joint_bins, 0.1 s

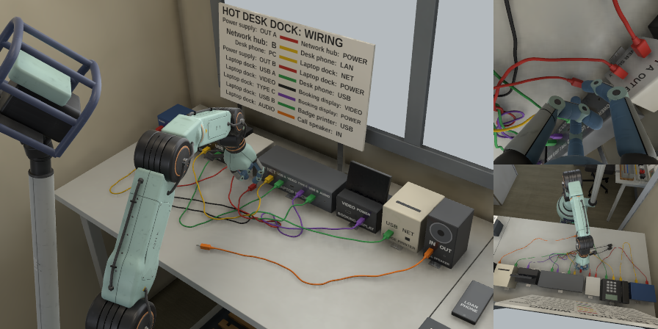R joints -18 20 81 -10 51 19, 594 160 45, 27 2 -96, 96 5 27, 29, tips 0 28 102, 17 10 147, -17 9 147. Torso joints 41. Base. Camera -504 -884 1179, 59 56 -58, 65 -76 -7

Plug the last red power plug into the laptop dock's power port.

128 127 132 129 126 127 51 128 128 128 128 128 128 128 128 128 128 128 128 128
